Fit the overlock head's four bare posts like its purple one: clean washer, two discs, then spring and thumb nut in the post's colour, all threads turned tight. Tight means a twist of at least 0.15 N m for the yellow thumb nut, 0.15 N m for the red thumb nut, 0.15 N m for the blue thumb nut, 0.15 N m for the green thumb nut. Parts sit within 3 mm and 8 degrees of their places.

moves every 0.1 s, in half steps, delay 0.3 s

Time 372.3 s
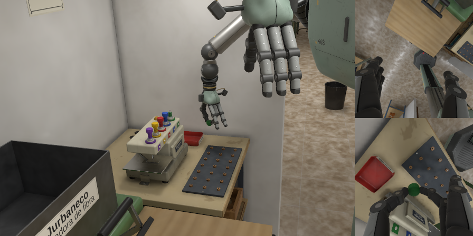C522 R524659638496600498563501422020t500480644i523584643m500518646r477581644e586542636 L537547406501600500484500599126t500576645i523426647m500426647r477426647e608471380

R442430495504454497500r500498501
R438438496502456498500r500497501e448504482
R432446495502456498500
R424452495502454498500
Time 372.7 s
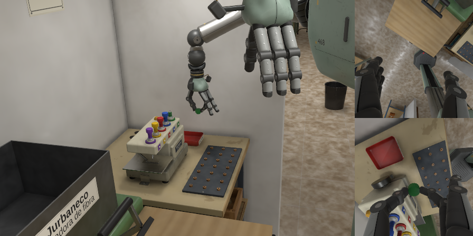C522 R512644637498600499585501448020t500480644i523584643m500518646r477581644e580542635 L537547406501600500484500599126t500576645i523426647m500426647r477426647e608471380

R421468493502454498500
R421482493502456498500e403498443
R436492494502464498500e416490443
R456492496502476500500e443490456
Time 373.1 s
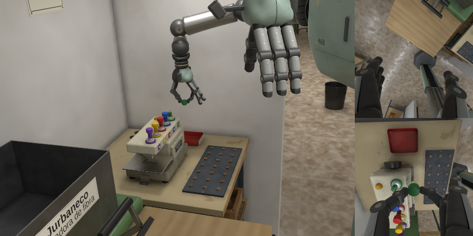C522 R496634636500600499598499479020t500480644i523584643m500518646r477578645e565544628 L537547406501600500484500599126t500576645i523426647m500426647r477426647e608471380

R477496498e464494470
R488498500500496502500e476496480
R496498501
hold
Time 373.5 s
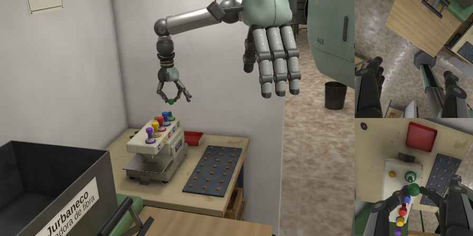C522 R485633636502600500600498499020t500480644i523584643m500518646r477578645e551542618 L537547406501600500484500599126t500576645i523426647m500426647r477426647e609471380

hold
hold
hold
hold
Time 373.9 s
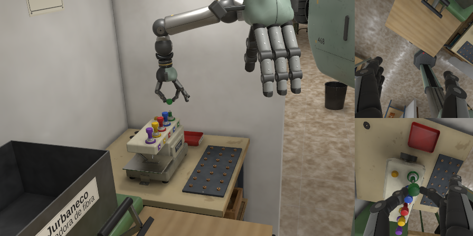C522 R484634636501600500600499499020t500480644i523584643m500518646r477578645e550541617 L537547406501600500484500599126t500576645i523426647m500426647r477426647e609471380

hold
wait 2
R502518498492500500500
R502538498486500501500
R502534500488500500500
